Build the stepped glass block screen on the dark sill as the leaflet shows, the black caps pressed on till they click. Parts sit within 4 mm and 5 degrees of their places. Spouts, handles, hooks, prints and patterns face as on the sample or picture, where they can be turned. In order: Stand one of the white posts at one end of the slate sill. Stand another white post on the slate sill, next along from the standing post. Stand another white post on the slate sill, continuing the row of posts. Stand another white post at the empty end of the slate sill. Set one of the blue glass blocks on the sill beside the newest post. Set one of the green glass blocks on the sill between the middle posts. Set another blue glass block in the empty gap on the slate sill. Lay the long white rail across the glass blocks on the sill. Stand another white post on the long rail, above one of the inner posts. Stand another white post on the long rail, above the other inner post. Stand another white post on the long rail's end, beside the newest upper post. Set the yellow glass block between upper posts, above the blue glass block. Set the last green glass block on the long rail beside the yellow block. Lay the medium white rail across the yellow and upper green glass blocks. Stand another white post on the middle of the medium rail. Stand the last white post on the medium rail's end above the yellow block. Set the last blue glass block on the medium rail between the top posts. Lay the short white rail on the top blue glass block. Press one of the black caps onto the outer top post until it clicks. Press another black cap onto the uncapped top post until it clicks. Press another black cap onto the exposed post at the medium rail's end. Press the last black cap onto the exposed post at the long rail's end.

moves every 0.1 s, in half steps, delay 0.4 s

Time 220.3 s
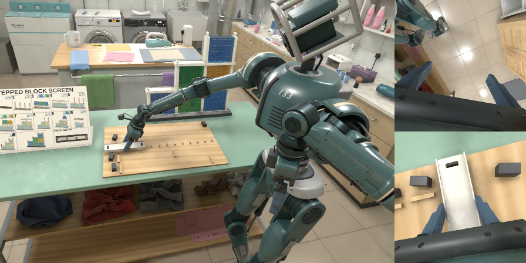C532 R423709528453587487473500596057e516633552 L559625373500600500465500407110e613593326

R501466502
R506454505
R517450513
R531442525
R546434536
R556428543
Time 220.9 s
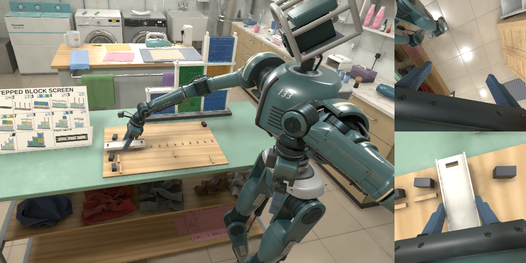C532 R423705528453587487473500596057e517631554 L559625373500600500465500407110e613593326

R562424547
R563424548
R563424548
R563426548
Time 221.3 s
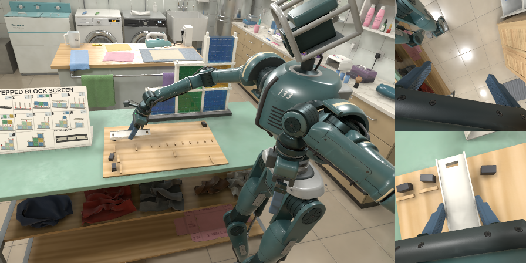C532 R430694533453587487473500596057e523624566 L559625373500600500465500407110e613593326

R564426550
R565426551
R564426550
R564426550
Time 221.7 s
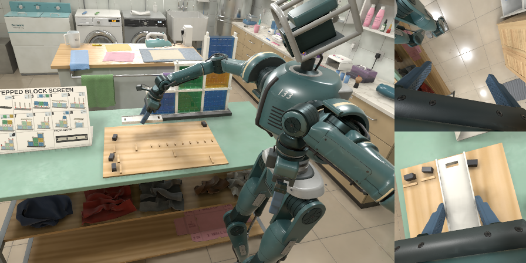C532 R445676545454588487473500596057e536611580 L559625373500600500465500407110e613593326

R562426551
R563424553e578442505
R565426551
R565426551
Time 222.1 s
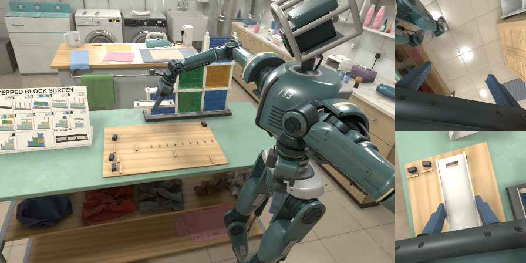C532 R458663555454588487473501596057e552596588 L559625373500600500465500407110e613593326

R564428550
R564428550
R565428551
R562428551
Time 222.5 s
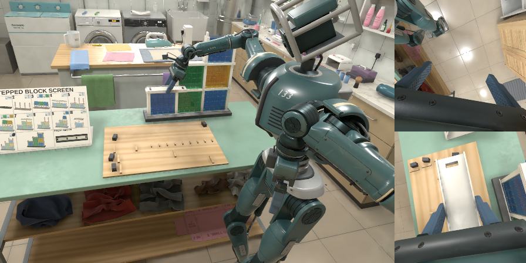C532 R474645568454588486474501596057e569582590 L559625373500600500465500407110e613593326

R562428551
R564428550
R564428550e548500484
R564430550
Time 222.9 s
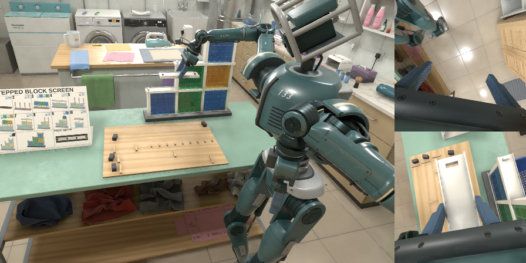C532 R487630579454588486474501596057e586575587 L559625373500600500465500407110e613593326

R561432549
R551444539
R536458528500498500500
R519478516
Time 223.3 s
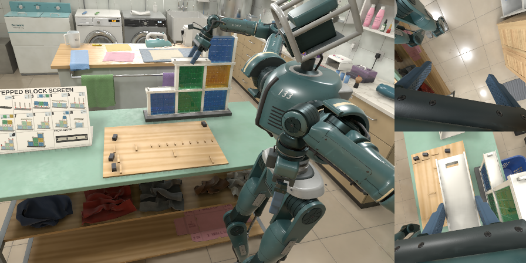C532 R499616589454588486474501596057e598573583 L559625373500600500465500407110e613593326

hold
hold
hold
hold
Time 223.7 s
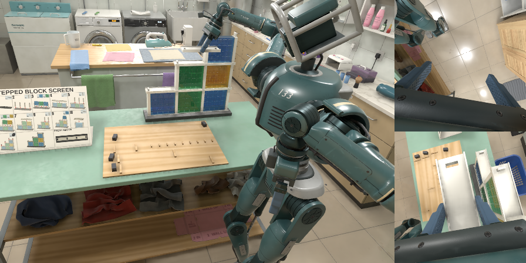C532 R511603599454588486473501596057e604572580 L559625373500600500465500407110e614593326

hold
hold
R499500498
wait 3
B496500500
B486499501
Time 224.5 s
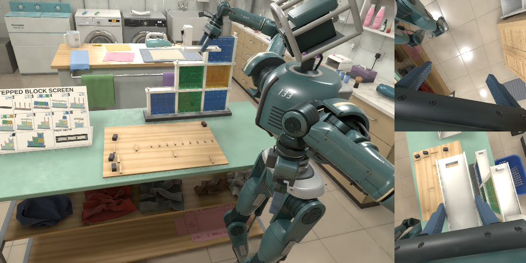C532 R511603599454588486473501596057e604572580 L559625373500600500465500407110e614593326

B477498501
B477498501
B487499500
hold
hold
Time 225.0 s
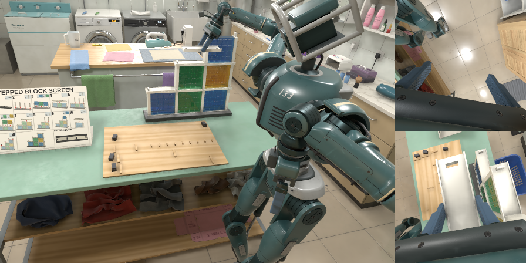C532 R512603599455588486473501596057e606572581 L560625373500600500465500406110e616593326

hold
hold
hold
hold
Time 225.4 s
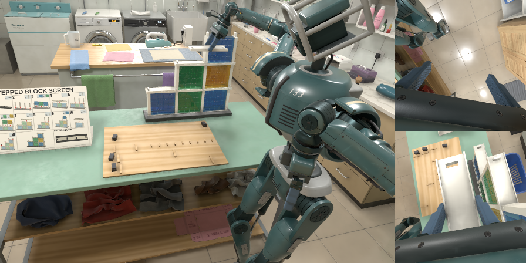C532 R519603602454588486473501596057e612572583 L568625376499600500465500406110e622593329

hold
hold
hold
R509486516
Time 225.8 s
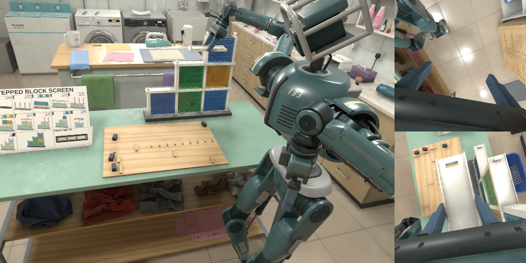C532 R519603602454588486473501596057e612572583 L567625376499600500465500406110e622593328

R519470533
R528454551
R535444564
R539440570
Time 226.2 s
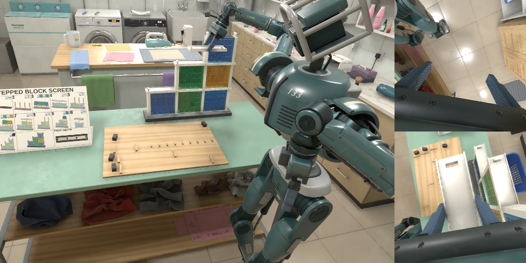C532 R519603602454588486473501596057e612572583 L567625376500600500465500406110e622593328

R542440574
R542442581
R542452584502498499500
R539478583
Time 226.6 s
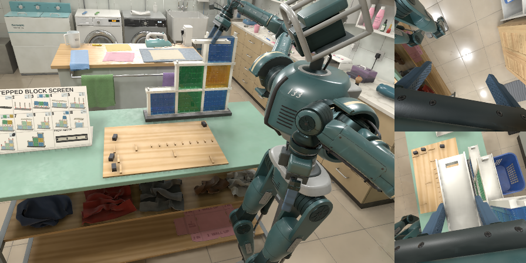C532 R524594612454588485473502596057e610570583 L567625376500600500465500406110e622593328

R534502580
R526518563
R516524543
R508516521
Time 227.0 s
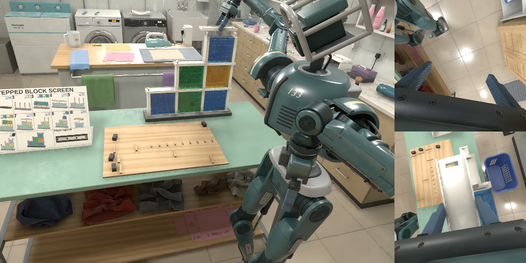C532 R533582630455588485472502596057e600565585 L567625376500600500465500406110e622593328

hold
R500500500
hold
hold
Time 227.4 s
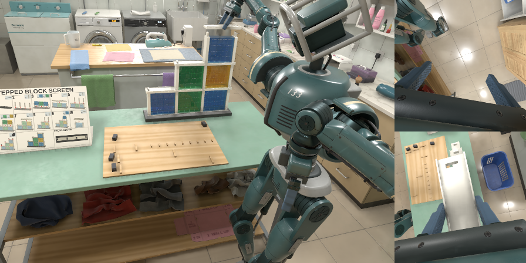C532 R539584644455588485472501596057e587565587 L567625376500600500465500406110e622593328

R500504500
R500508500
R500510500
R501510502
R500510500
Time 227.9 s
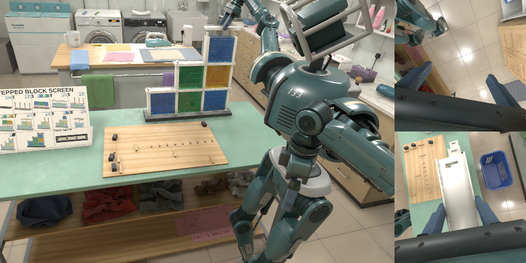C532 R539585645455588486472501596057e586566587 L567625376500600500465500406110e622593328

R500512500
R500512500
R500510500
R500510500
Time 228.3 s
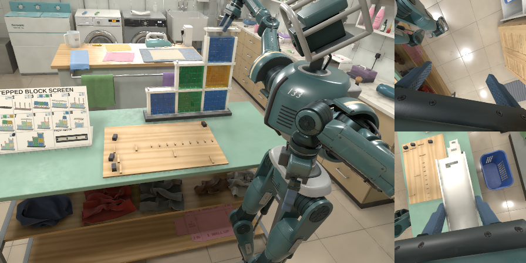C532 R539587645455588486472501596057e588567587 L567625376500600500465500406110e622593328

R500512500
R500512500
R500510500
R500510500
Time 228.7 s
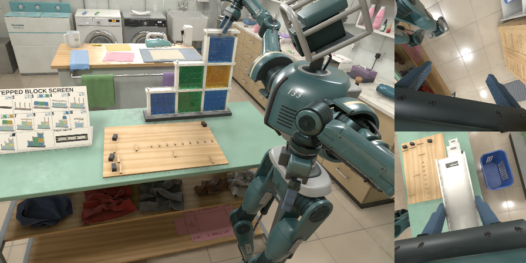C532 R539590645455588486472501596057e590569588 L567625376500600500465500406110e622593328

R502510499
R502510499
R500510500
R500508500
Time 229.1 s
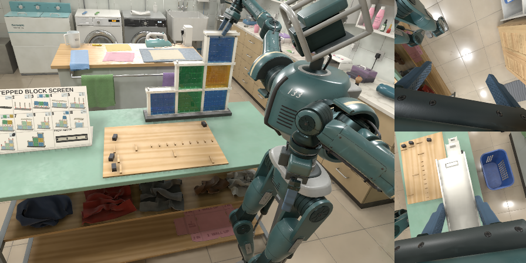C532 R539592645455588486472501596057e592570588 L567625376500600500465500406110e622593328

hold
hold
R500502500500500500513
hold
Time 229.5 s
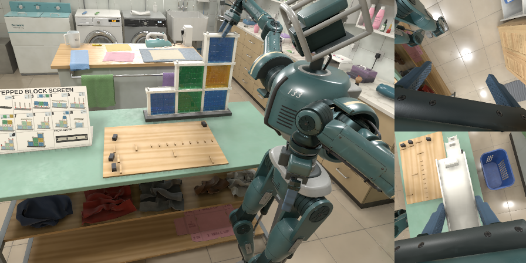C532 R539595645455588486472501596057e594572588 L567625376500600500465500406110e622593328

R501502502
hold
hold
R500486500
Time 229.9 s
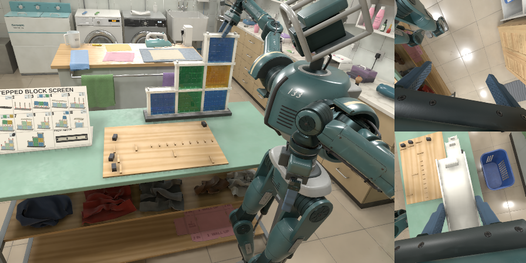C532 R539595644455588486472501596062e594572588 L567625375500600500465500406110e622593328

R498466501
R498456497499502498500
R496460491
R493468483500506500500
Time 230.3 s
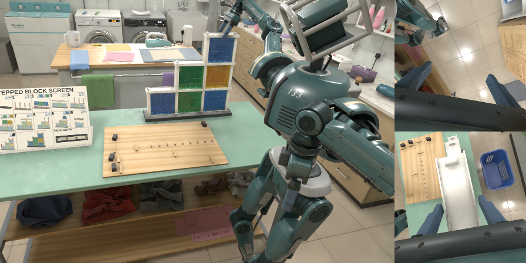C532 R539595645455588486472501596070e594572588 L567625375500600500465500406110e622593328

R489474471500508500500
R484482452500512497500
R476490431502518496470
R471502420502522496500
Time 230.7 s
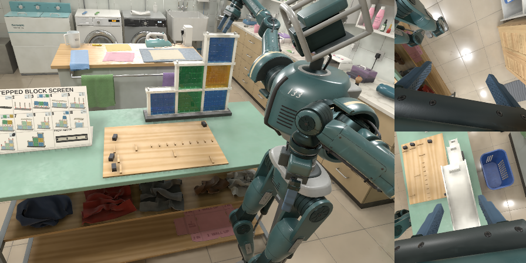C532 R539588644455588486473502596070e589567587 L567625375500600500465500406110e622593328

R470518415499524496500
R473542423498526494500e551508482
R478568437498528494500e542536496
R480586450498530494500e532552506
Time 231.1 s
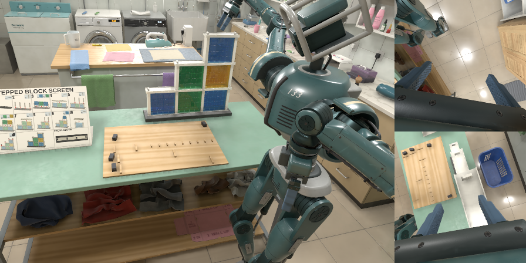C532 R535584634456589491482501598070e601565584 L567625376500600500465500406110e622593328

R483592460498532494500e524538502
R486598468498534494500e519516496
R491600474500534493500e512500493
R493600478497534492500e503496498
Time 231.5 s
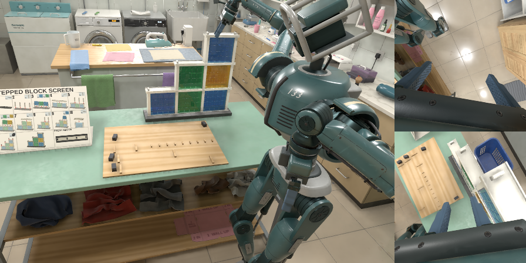C532 R530592617459591500502501600040e612568581 L567625375500600500465500406110e622593328

R494602482497536492500e494494502
R495604486497536492500e485494506
R496602488495536494500e475496511
R498604487495536494500e469498515
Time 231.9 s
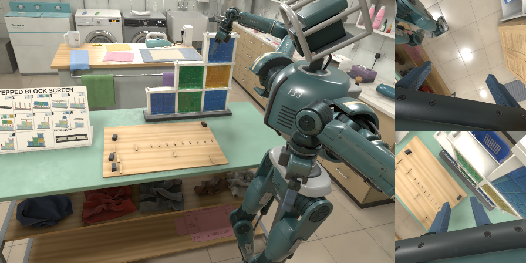C532 R527610610464593507523501597040e617573581 L567625375500600500465500406110e622593328

R499602488496534495500e461502518
R496604488496534495500e450496520
R496604488494534495500
R498602487494532495500
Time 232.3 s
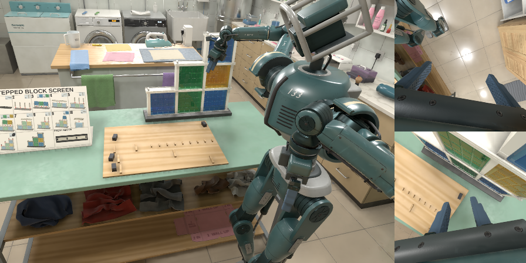C532 R526636605473595514551502586040e613572582 L567625375500600500465500406110e622593328

R497604490495532496500
R497604490495530496500
R499606488495530496500
R497600490496526498500
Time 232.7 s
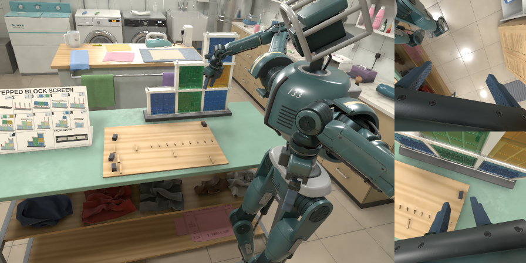C532 R525658602482597516571502570040e603572586 L567625375500600500465500406110e622593328

R498596491496522498500
R499580496499518498500
R500560500499512498500
R500534500499506498500
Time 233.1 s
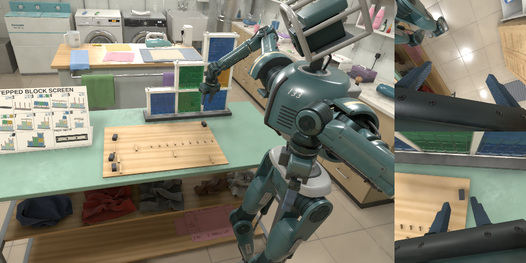C532 R525681599489598515586501552040e589579591 L567625376500600500465500406110e622593328

R500512500
hold
hold
hold
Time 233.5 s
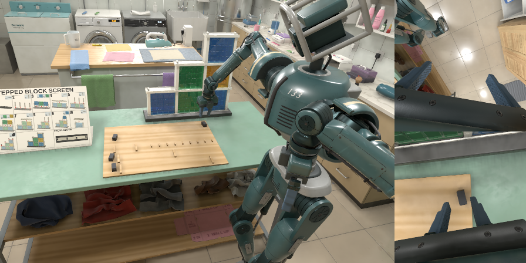C532 R524698598493599515591501540040e577587593 L567625376500600500465500406110e622593328

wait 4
R502512499
R503528500498498501500
R503538500
R501540502
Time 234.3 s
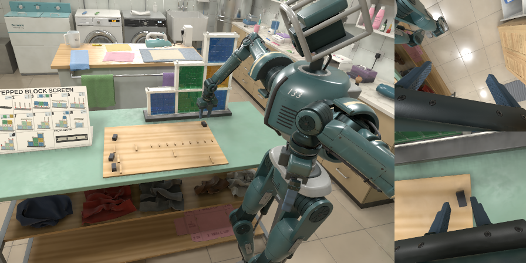C532 R525700598493599515592500539040e576587593 L567625376500600500465500406110e622593328

R500536500
R500526500500500500460
R500514500
R500506500
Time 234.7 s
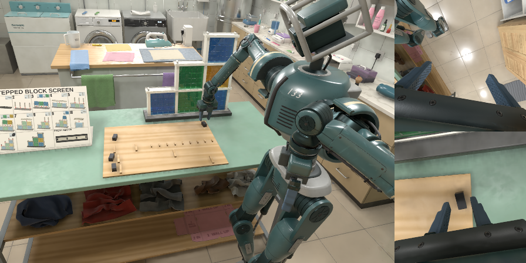C532 R525705598493599514592501540040e573589593 L567625376500600500465500406110e622593328

hold
hold
hold
hold
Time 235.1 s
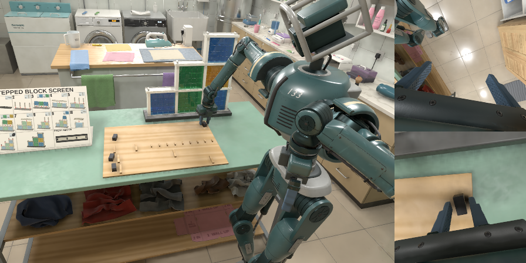C532 R525711598493599514592501540030e569593593 L567625376500600500465500406110e622593328

R500478500
R500454500e537478503
R500428500e558468502
R500408500500502500500e563460498
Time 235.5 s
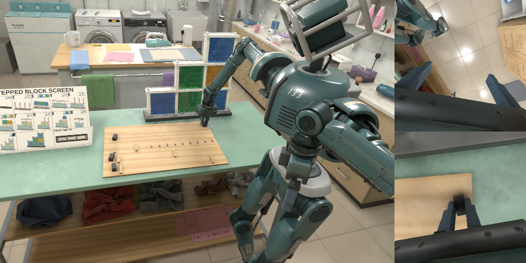C532 R525711598493599514592501540019e569593593 L567625376500600500465500406110e622593328

R501396502
R502394503500502500500
R505392506
R507394510500502500500e558468485
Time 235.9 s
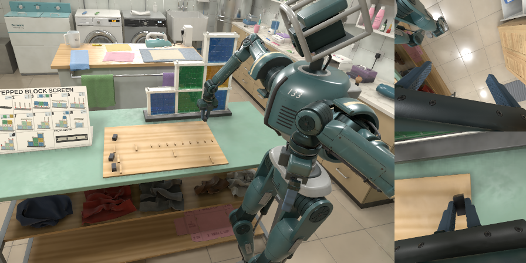C532 R525702598493599514592501540019e576589593 L567625376500600500465500406110e622593328

R509394513e557472483
R511394515500504500500e549476482
R512396516
R513396518499502498500
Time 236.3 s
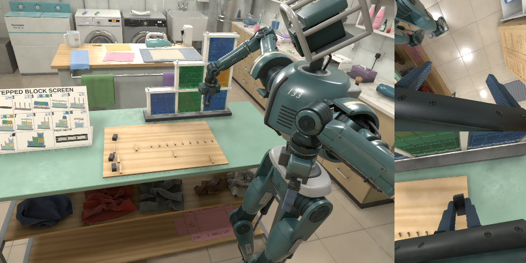C532 R526676599493599515592501539019e590579591 L567625376500600500465500406110e622593328

R515396521499504498500
R517398520e530484483
R517396523500502500500
R518396524500504500500
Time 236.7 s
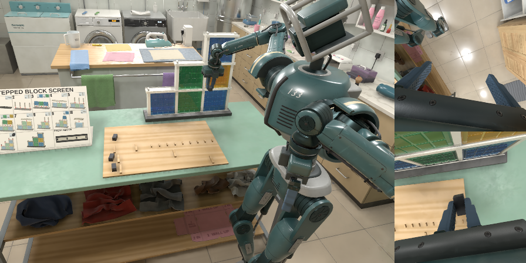C532 R528653603493599515593501537019e601573587 L567625376500600500465500406110e622593328

R519398526500504500500
R520398527
R521400529500502500500e501484492
R524402532500504500500
